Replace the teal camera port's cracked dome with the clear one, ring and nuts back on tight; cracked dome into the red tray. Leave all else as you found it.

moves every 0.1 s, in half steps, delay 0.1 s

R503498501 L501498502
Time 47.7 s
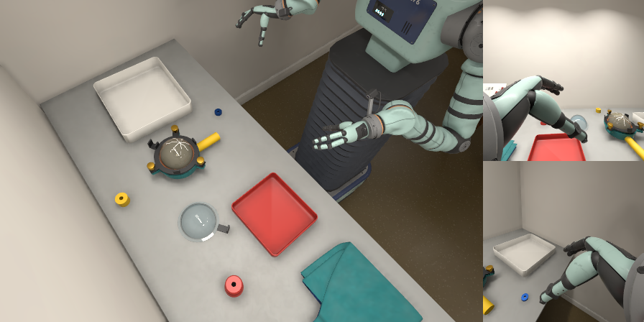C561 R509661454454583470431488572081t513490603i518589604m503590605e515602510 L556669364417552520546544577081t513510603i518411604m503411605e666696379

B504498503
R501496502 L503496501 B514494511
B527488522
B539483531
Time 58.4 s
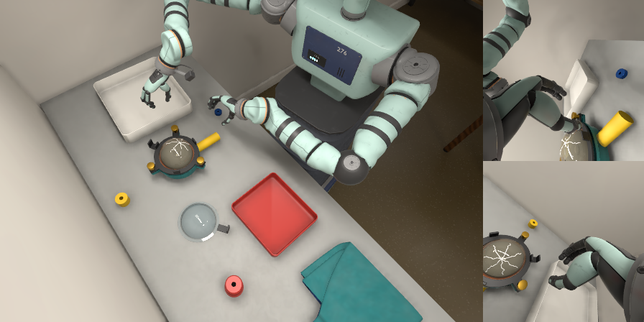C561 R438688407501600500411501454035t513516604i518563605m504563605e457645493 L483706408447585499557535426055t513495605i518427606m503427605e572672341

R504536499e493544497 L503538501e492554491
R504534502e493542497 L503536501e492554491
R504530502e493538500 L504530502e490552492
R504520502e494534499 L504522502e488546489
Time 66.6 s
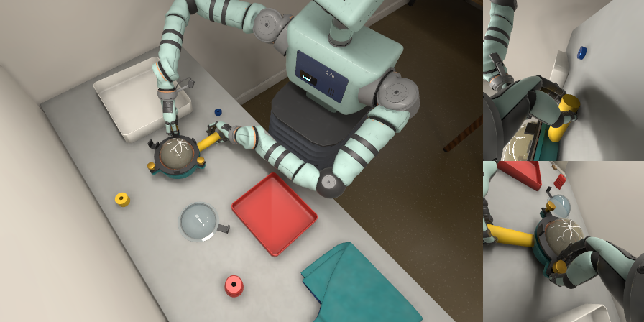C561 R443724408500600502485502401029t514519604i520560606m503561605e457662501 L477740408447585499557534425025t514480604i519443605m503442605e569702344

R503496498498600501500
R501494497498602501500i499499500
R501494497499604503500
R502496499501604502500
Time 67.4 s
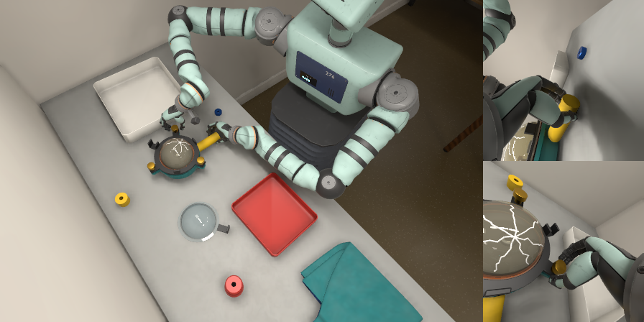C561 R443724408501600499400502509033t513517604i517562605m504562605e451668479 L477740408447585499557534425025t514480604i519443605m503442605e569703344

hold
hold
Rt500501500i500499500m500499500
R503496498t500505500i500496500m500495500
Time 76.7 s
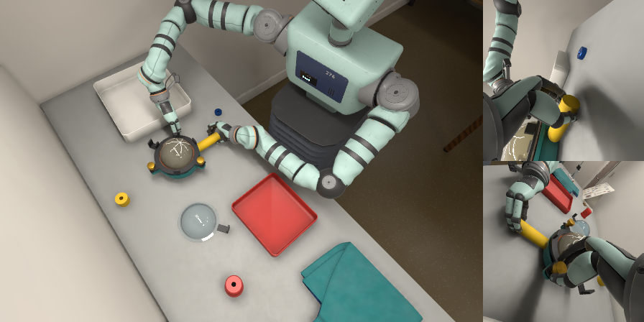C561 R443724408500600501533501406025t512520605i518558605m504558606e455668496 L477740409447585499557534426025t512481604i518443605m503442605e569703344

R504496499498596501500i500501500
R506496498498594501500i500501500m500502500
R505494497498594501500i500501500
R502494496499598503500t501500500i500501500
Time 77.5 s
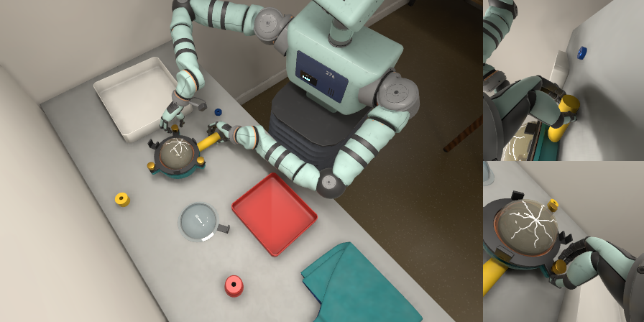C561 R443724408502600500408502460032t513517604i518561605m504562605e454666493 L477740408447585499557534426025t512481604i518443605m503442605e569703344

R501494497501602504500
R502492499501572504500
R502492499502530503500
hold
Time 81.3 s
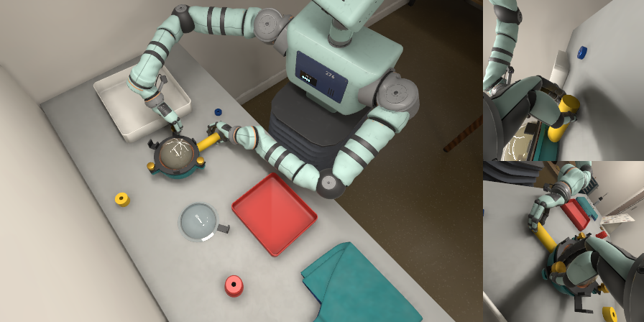C561 R443724408500600501566501425023t514521604i518556605m504556605e453671490 L477740408447585499557535426025t512481604i518443605m503442605e569703344

R503498501498602501500t500497500i500504500m500504500
R504498499498596501500i500503500
R504496499498594501500m500502500
R504496499498594501500t499498500
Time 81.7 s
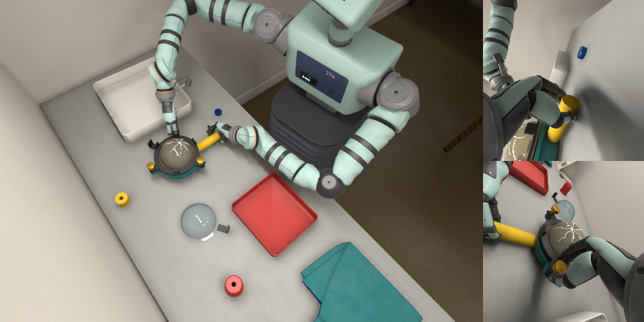C561 R443724408500600502504502400028t514519604i518560605m504560605e457662500 L477740408447585499557534426025t512481604i518443605m503442605e569703344

R503496498498596501500m500501500
R502494496498600501500i500501500
R501494497499604503500
R500496500499604503500
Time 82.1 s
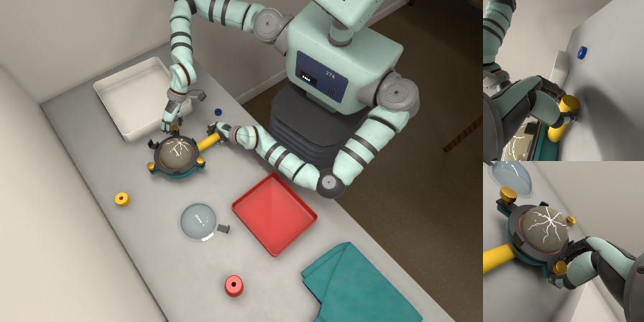C561 R443724408502600500430501428032t513517604i518561605m504562605e456663497 L477740408447585499557534426025t512481604i518443605m503442605e569703344

R500496500501604502500e481520411
R502496499502606503500
R502494499503592505500
R502494499502550503500
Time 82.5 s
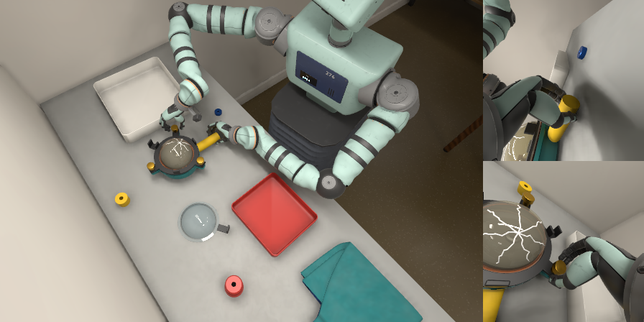C561 R443724408501600499400501500032t513517604i518562605m504562605e452667481 L477740408447585499557534426025t512481604i518443605m503442605e569703344

hold
R503496501503502501500i500500501
R503496501
hold
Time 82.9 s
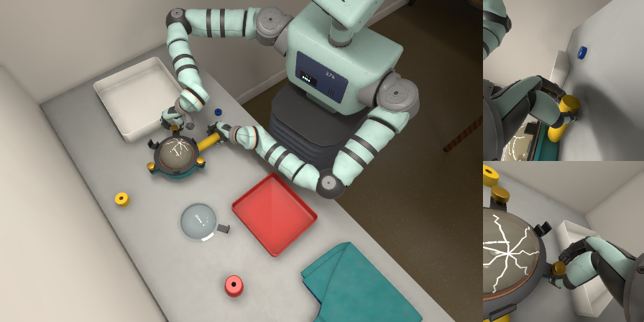C561 R442723407500600500402500522032t513517604i518562605m504562605e451666475 L477740408447585499557534426025t512481604i518443605m503442605e569703344

Rt500504500i500496500m500496500
Rt500505500i500494500m500495500
R503496498i500494500m500495500
Rt500504500i500494500m500495500
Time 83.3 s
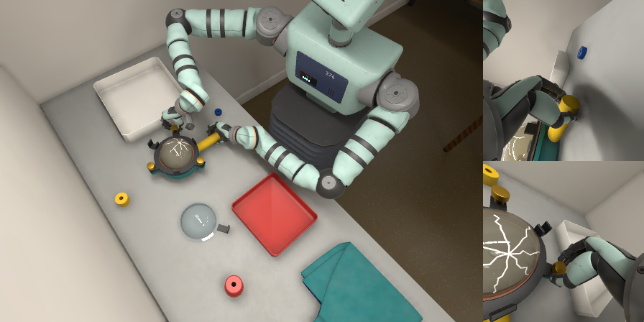C561 R442723407500600500402500522025t513520604i518558606m504558605e451666474 L477740408447585499557534426025t512481604i518443605m503442605e569703344

Rt500503500i500493500m500495500
Rt499503500i500499499m500500499
Rt500503499i500495498m500498499
Rt500509497i499492497m500497498
R503496501500488500500t501513496i499488497m500494498
R506496501500448500500t501510498i499491498m500495499
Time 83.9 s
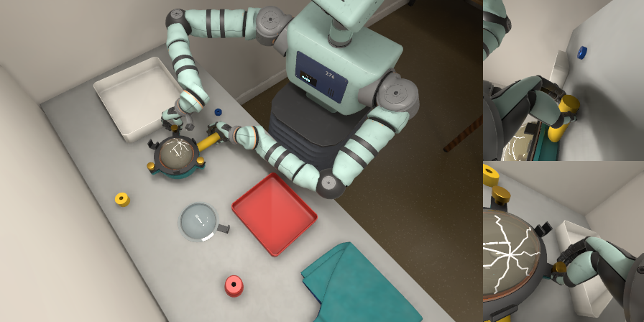C561 R442724407500600500402500522020t513523604i518555605m503556605e451666474 L477740408447585499557535426025t512481604i518443605m503442605e569703344

R506496501500412500500
R504496502499398498500t501511497i500491497
R504498502497394499500t500513496i500489496
R506498501498392501500t500514495i500488496m501495498
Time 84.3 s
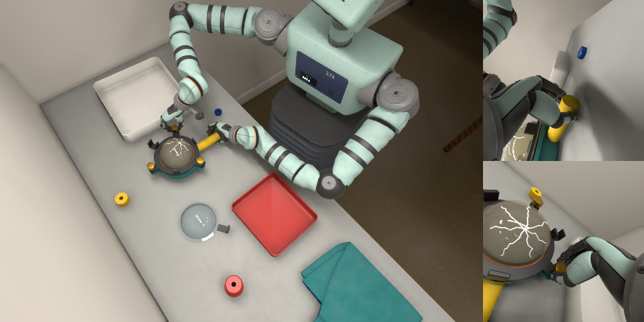C561 R443724407501600501403501477019t514523604i517554606m503555605e453667488 L477740408447585499557534426025t512481604i518443605m503442605e569703344

R506496501500394500500
R504496502499398498500t500514496i499490497
R502496503497402499500m500494498
R499496503497404499500
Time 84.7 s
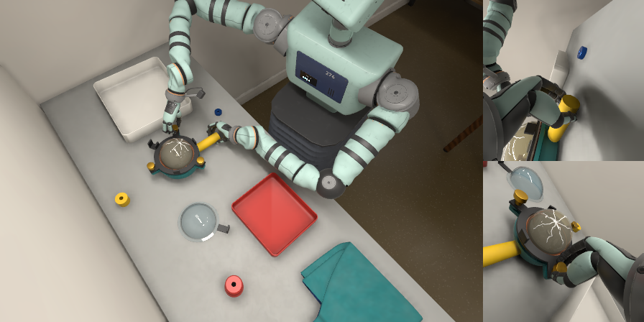C561 R443724407500600502449502414018t513524604i519553605m504555605e457662500 L477740408447585499557535426025t512481604i518443605m503442605e569703344

R498496501499406498500
R500496500499402498500
R500496500499398498500
R500496500499394498500e481542430
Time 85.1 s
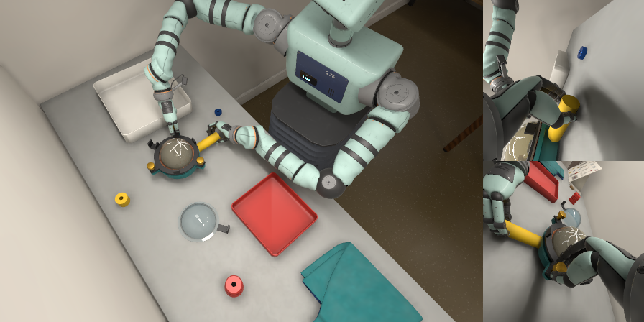C561 R443723408500600501529501404018t514523604i518553605m503555605e456666497 L477740408447585499557535426025t512481604i518443605m503442605e569703344

R502496499499396498500
R503496498499430498500
R503496498500472500500
hold
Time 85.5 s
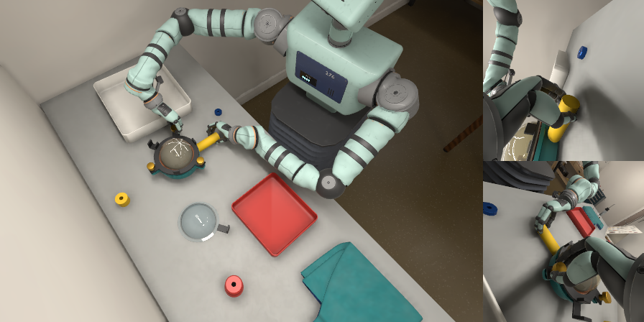C561 R443723408500600500583499444018t515523604i518553605m503554605e452673484 L477740408447585499557535426025t512481604i518443605m503442605e569703344

hold
R502496499500504500500t498509498i499494498m500497499
R502496499500514500500t500502500i500499500m500499500
R502496499500548500500t500499500i500501500m500501500
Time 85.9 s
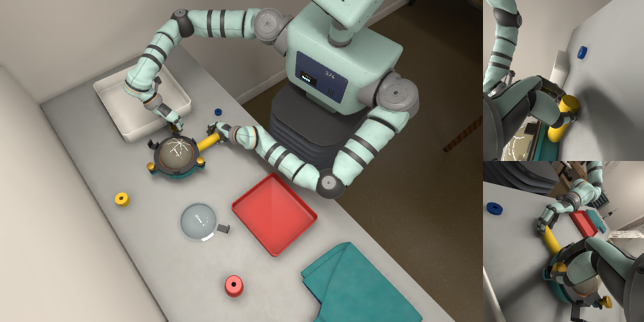C561 R443723408500600500584500445018t515523604i518553605m503555605e452673484 L477740408447585499558535426025t512481604i518443605m503442605e569703344

R502496499500586500500t500499500i500502500m500502500
R502496499500602500500t500498500i500502500m500502500
R503496501500604500500t500498500i500502500m500503500e516452552
R503498501500600500500t499495500i500506500m500505500
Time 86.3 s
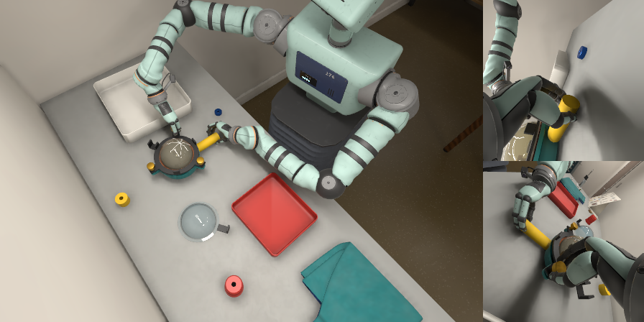C561 R443723408500600501543501410023t515521604i519556606m503557605e455668495 L477740408447585499558535426025t512481604i518443605m503442605e569703344

R504496499498596501500t499496500i499507499
R506496498498596501500t498497500
R506496498498596501500i499502500
R503496498498598501500i500499500
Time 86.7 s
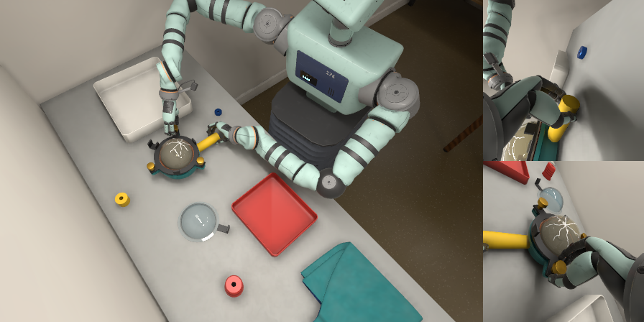C561 R443724408500600502472502404032t514517604i518563605m503561605e457660500 L477740408447585499558535426025t512481604i518443605m503442605e569703344

R501494497498602501500
R502494499499604503500i500499500
R502496499499606503500
R502496499499606503500
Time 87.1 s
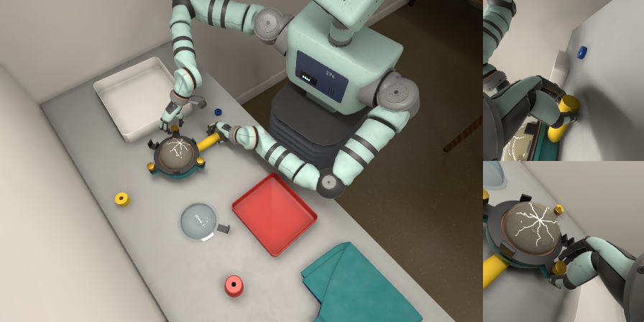C561 R443724408502600500413502450033t513517604i518562605m503562605e454664493 L477740408447585499558534426025t512481604i518443605m503442605e569703345

R502494499502604503500e486504403
R502494499502578503500
R502494499502536503500
hold
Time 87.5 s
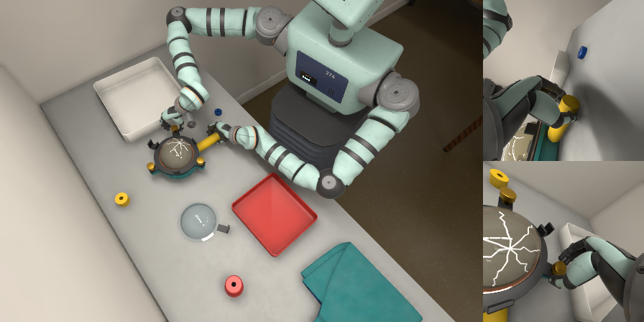C561 R442724407501600499402501519033t513517604i518562605m503562605e451666476 L477740408447585499557535426025t512481604i518443605m503442605e569703345

hold
Rm500499500
R504496499t500505500i500495500m500495500
R505496497
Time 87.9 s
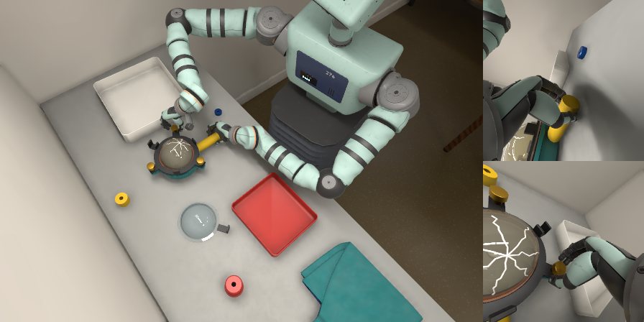C561 R442723407500600500403500523033t513517604i518562605m503561605e451666474 L477740408447585499558534426025t512481604i518443605m503442605e569703345

Rm500495500
Rt500504500i500495500m500494500
Rt500504500i500495500m500499500
Rt499504500
Rt500503499i500498499m501497498
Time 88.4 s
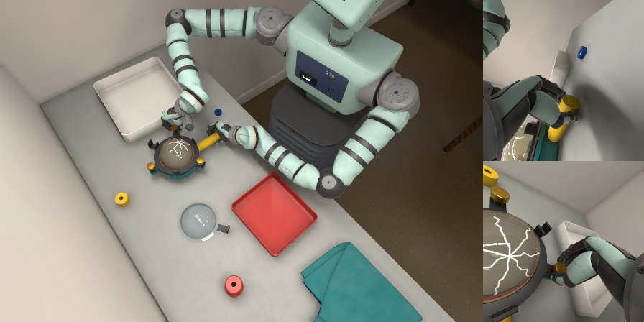C561 R442723407500600500403500523021t513522605i518555606m503556606e451666474 L477740408447585499558534426025t512481604i518443605m503442605e569703345

R504496502500492500500t500508497i500495498m501494498
R504496502500456500500t501511497i499493498
R506496501500416500500t500510497
R506496501500398500500t500512497i499492498m500494498 Lm501522490
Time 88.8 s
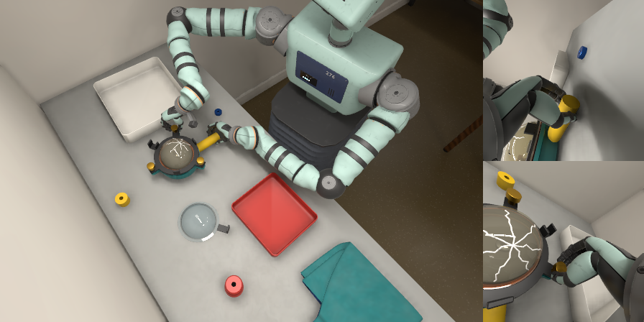C561 R442724407501600500400501500019t514524604i518555605m504556605e451667477 L477740408447585499557535426025t512481604i518443605m503442605e569703345

R504496502498394501500t500513496i500491497m500493498
R504496502497394499500t500514496i500490497
R504496502499394498500
R504496502499396498500
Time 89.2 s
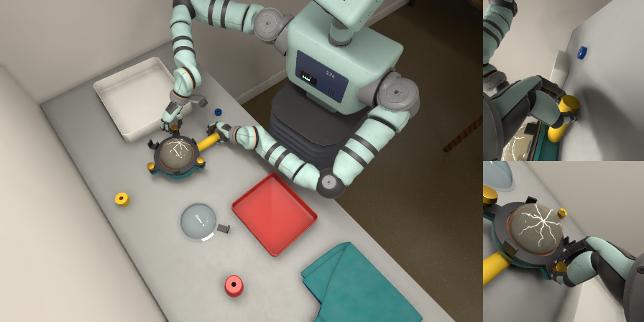C561 R443724407501600501430501429018t514524604i518554605m503555605e455664495 L477740408447585499557534426025t512481604i518443605m502442605e569703345

R504496502497400499500
R501496502497404499500
R500496500497406499500
R500496500497402499500
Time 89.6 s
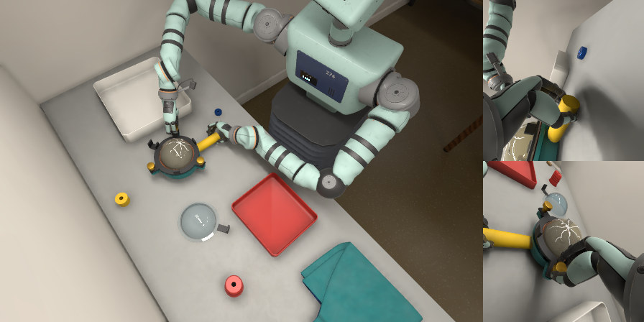C561 R443723408500600501497501400018t515524604i518554605m503555605e457662500 L477740408447585499557535426025t512481604i518443605m502442605e569703345

R500496500499396498500
R502496499499394498500t498515495i499492497
R502496499499394498500
R503496498500422500500e487520431
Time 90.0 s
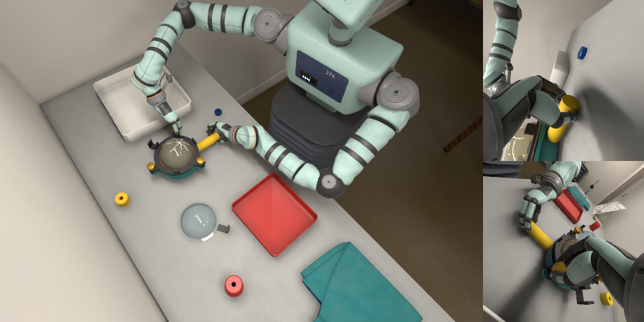C561 R443723408500600500568500427018t515524604i518554605m503554605e454670491 L477740409447585499557534426025t512481604i518443605m502442605e569703345

R502494496500464500500
R503494498
Rt496515496 Li500538477m502523489
Rt496514496i500492498
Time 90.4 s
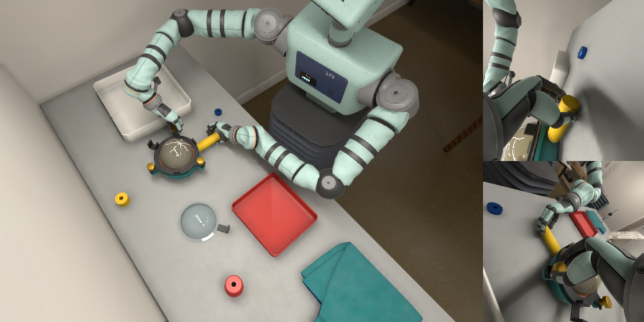C561 R443723408500600500585499447018t515524604i518554605m503554605e452673483 L477740408447585499557534426025t512481604i517443605m502442605e569703344

R503496498501502502500t498507498i500496499m500497499
R502496499501506502500t501500500i500501500m500501500 Lm499521490
R502496499500534500500t500499500
R503496498500572500500t500498500i499502500m500502500
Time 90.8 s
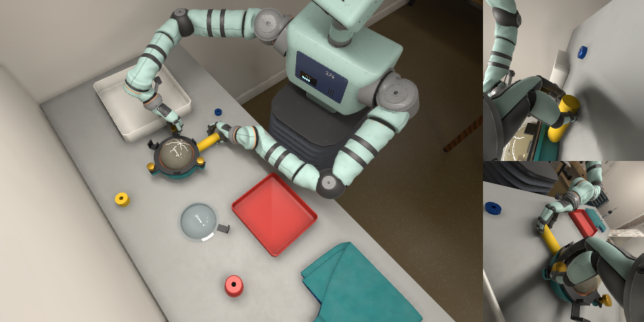C561 R443723408500600500582500442020t515522604i518555605m503555606e452672484 L477740408447585499558535426025t512481604i517443605m503442605e569703344

R504496499500596500500t500498500i500502500m500502500 Lm502523489
R503496501498604501500t500497500i500503500m500504500
R503496501498604501500t499496500i500505500m500506500
R504496499500600500500 Lm497520491
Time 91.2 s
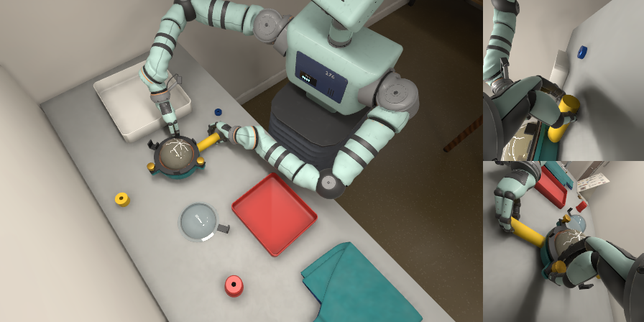C561 R442724408500600501523502403026t515520604i518558605m503558606e455666496 L477740408447585499558534426025t512481604i517443605m508442605e569703344

R506494498500596500500t498498500
R506494498498594501500m501501500
R504496499498598501500 Li500538477m498521490
R502496499497602502500
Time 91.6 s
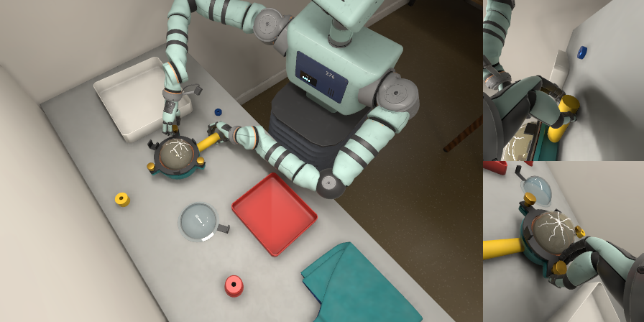C561 R443724408501600502453502412032t513517604i518562605m503562606e457660500 L477740408447585499558534426025t512481604i517443605m505442605e569703344

R501494497498604504500 Lm500522490
R501494497499606503500e478526423 Lt510448463m504523489
R501494497501608502500
R501496497502606503500 Lm507524488
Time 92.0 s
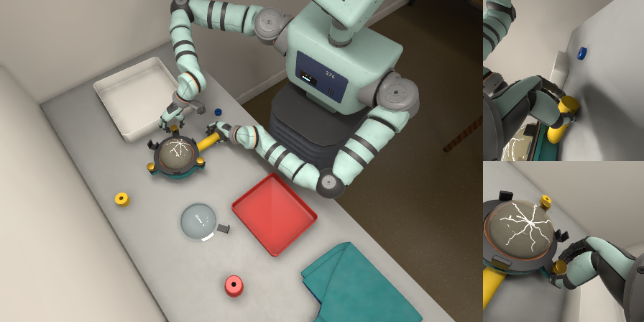C561 R443723407502600499404501472033t513517604i518562605m504562606e453665490 L477740409447585499557534425025t510481604i516443605m498443605e569703344

R501496497502592503500
R502494499502552503500
Lm504523488
R503494501
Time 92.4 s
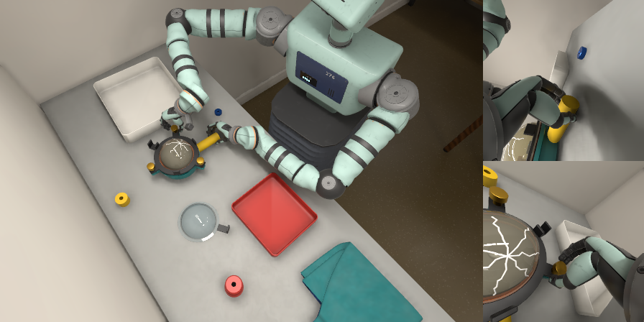C561 R442723407500600499403500524033t513517604i518562605m504562606e451666474 L477740408447585499557534425025t511481604i517443605m501443605e569703344

Lm502523489
Rt500504500i500497500m500495499 Lm500521490
Rt500505500i500496500
Ri500496500m500495500 Lm496520492
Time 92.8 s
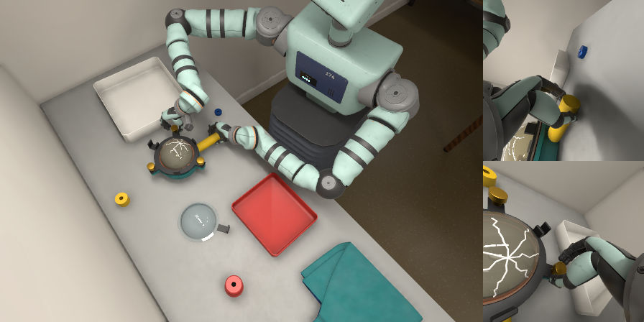C561 R442723407500600500403500524029t513518604i518560605m504560605e451666473 L477740408447585499558535426025t513481604i518444605m509443605e569703344

Rt500504500i500496500m500496500
Rt500504500i500496500m500496500
Ri500496500m500495500 Lm497521490
Rt499500500i500499500m499500500
Rt500506498i500497499m500498499
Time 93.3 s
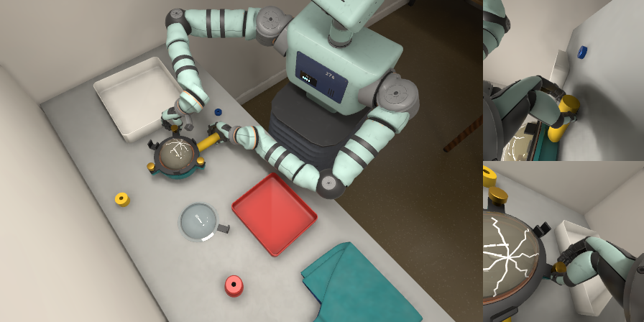C561 R442723407500600500403500524021t513522605i518556605m504556606e451666473 L477740408447585499558535426026t512481604i517443605m506442605e569703344

Rt501513496i500493498m500496498 Lm501522489
Rt501517495i500491497m500494498
Rt500512497i499493498m500496498
Rt500510497m500495498
hold
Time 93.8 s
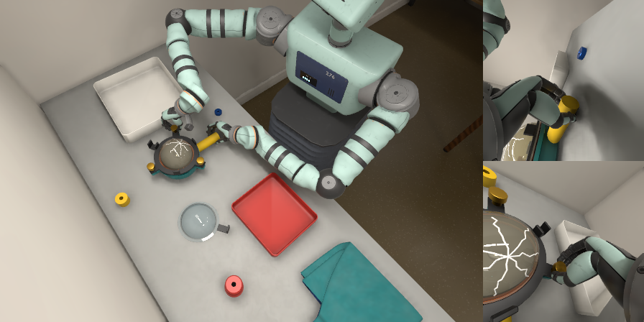C561 R442723407500600500403500524019t513524604i518555605m503556605e451666473 L477740409447585499557534425025t511481604i516443605m500443605e569703344

Rt500511497i500493498
Rt501513497i500492498
Rt501515495i500491497m500494498
R504498502500488500500t500512497i499493498m500495499
R504498502502448499500t500510497
R504496502500410500500t500512497i499492498
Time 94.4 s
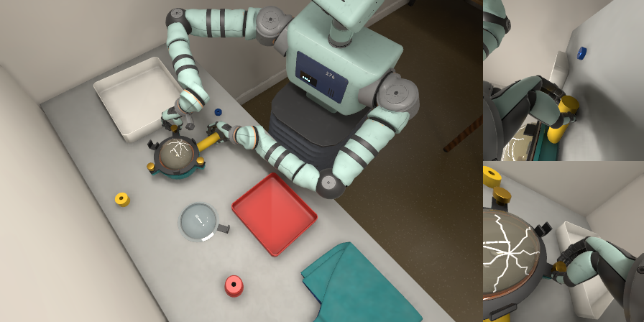C561 R442723407500600500401500515019t514524604i518555605m503555605e451666474 L477740408447585499557534425025t511481604i516443605m500443605e569703344

R504496502500394500500t500514496i500491498m501495498e513492590 Lm504523489
R506496501500392500500t499515496m501495498
R506496501497392499500i500490497
R506498501497392499500m501494498 Lm501522490
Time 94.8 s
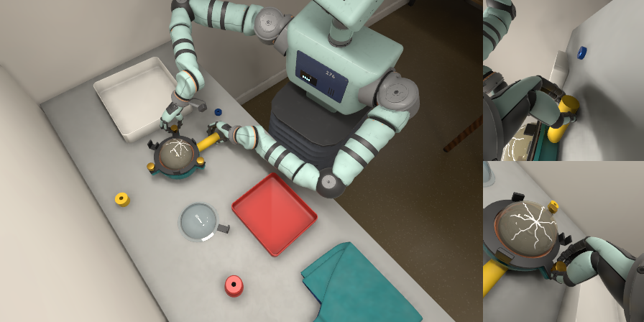C561 R443723407501600502419501441018t514524604i518555605m503556605e454665492 L477740408447585499557534426025t511481604i517443605m504443605e569702344

R504498502499396498500
R501496502499400498500
R501496502497402499500 Lm498521491
R500496500497402499500
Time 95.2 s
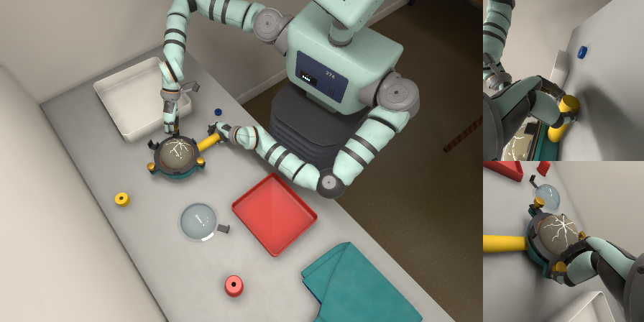C561 R443723408500600502483502401018t513524604i518554605m504555605e457660500 L477740408447585499558535426025t512481604i517443605m507442605e569703344

R500496500497400499500
R502496499497394499500
R502496499499392498500
R502496499499396498500
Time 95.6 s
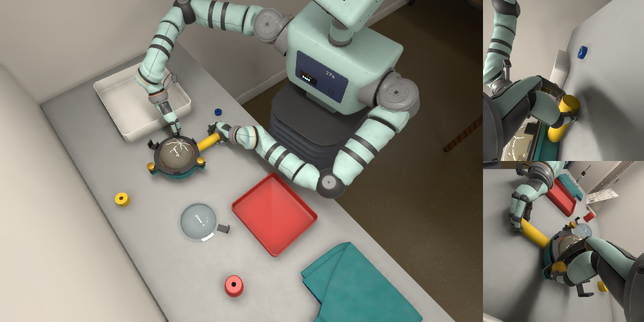C561 R443723408499600501548501412018t514524604i518554605m504555605e454668494 L477740408447585499558535426025t512481604i517443605m507442605e569703345

R503496498499428498500
R503496498500470500500
hold
hold
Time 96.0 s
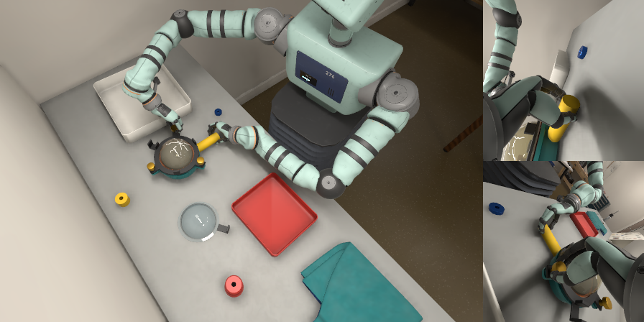C561 R443723408500600500586500448018t514524605i518554605m504555605e452673483 L477740408447585499558535426025t512481604i517443605m507442605e569703345

R504496499500504500500t499509498i499495499m500497499
R503496501500514500500t500502500i500499500m500499500
R503496501500550500500t500499500i500501500m500501500e504484534
R504496499500586500500t500499500i500501500m500501500
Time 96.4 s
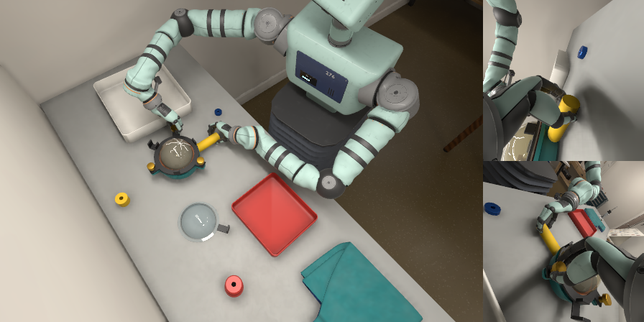C561 R443723408500600500580500440020t514523605i518555605m504556605e452673484 L477740408447585499558535426025t512481604i518443605m507442605e569703345

R503496501500602500500t500498500i500502500m500502500 Lt510448463m497522490
R503496501498604501500t500498500i500503500m500503500
R504496499499602503500t500495500i500506500m500506500
R504496499498598501500t499496500m500504500
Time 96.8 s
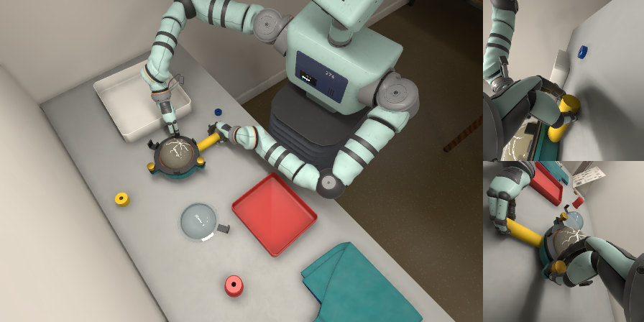C561 R442724408500600502517502401025t514520605i518558605m504558606e456665497 L477740408447585499558535426025t513481604i518443605m508442605e569703344

R506494498498596501500i499503500
R506496498498596501500
R503494498498598501500
R501494497498602501500
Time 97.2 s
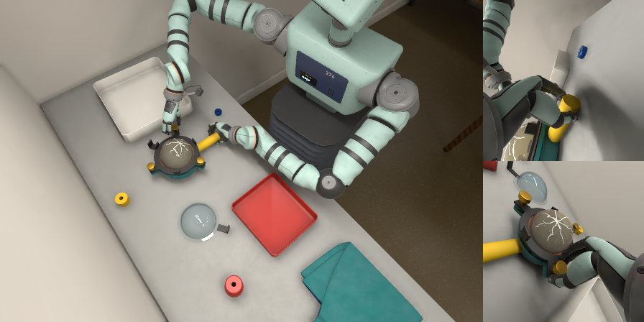C561 R443724408501600501447502415032t513517605i518562605m504562606e457660500 L477740408447585499558534426025t513481604i518443605m508442605e569703344

R501494497499606503500
R501494497501608504500
R502494499502608503500e480516404
R502494499502606503500
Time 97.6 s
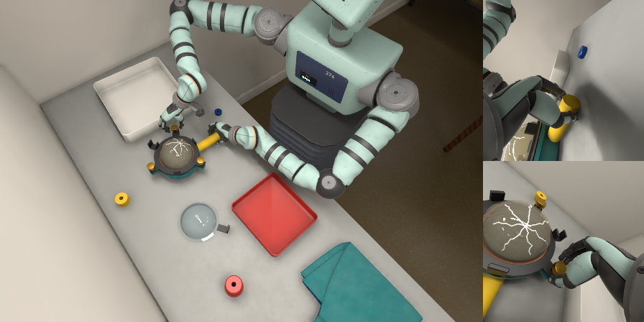C561 R442724407502600499402502479032t513517605i517562605m504562606e453665488 L477740408447585498558534426025t514481604i518443605m508442605e569703344

R502492499502578503500
R502492499502534503500 Lt509447462i498537477m496523489
hold
hold
